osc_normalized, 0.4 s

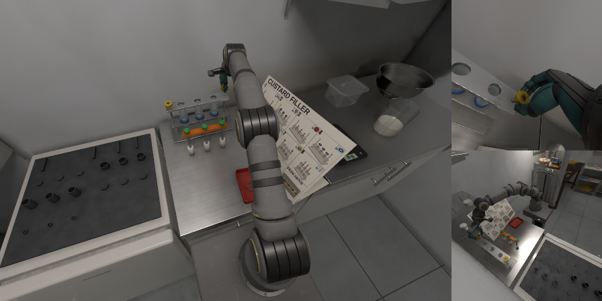R 697 -102 212, 2 1 -100, 98 -18 2, 26, tips 13 20 104, 20 58 105, 5 59 105. Base. Head -19 52. Camera 12 133 690, 59 -21 -78, -33 -94 0

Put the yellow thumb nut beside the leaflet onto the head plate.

[0.018, 0.000, -0.055, 0.000, 0.000, 0.000, 0.73, 0.000, 0.000, 0.000, 0.000, 0.000, 0.000, 0.000, 0.000, 0.000, 0.000, 0.000, 0.000, 0.000, 0.000]
